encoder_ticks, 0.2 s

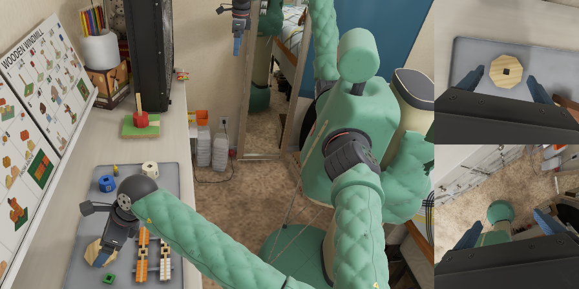R joints -12 132 47 123 -41 87 -125, 493 -226 1238, 0 0 -100, 0 -100 0, 110. L joints 125 84 -113 110 80 -76 36, 721 614 1024, 49 8 -87, 16 -99 0, 92. Torso joints 526. Base. Camera 404 1045 1714, 9 -79 -61, -99 -15 5
1906,3555,2580,3453,1583,3038,624,110,3471,2999,764,3295,2962,1187,2455,92,526,0,0,2048

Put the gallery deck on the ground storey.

1906,3555,2580,3453,1583,3038,624,110,3491,2991,720,3290,2950,1211,2467,92,526,0,0,2048
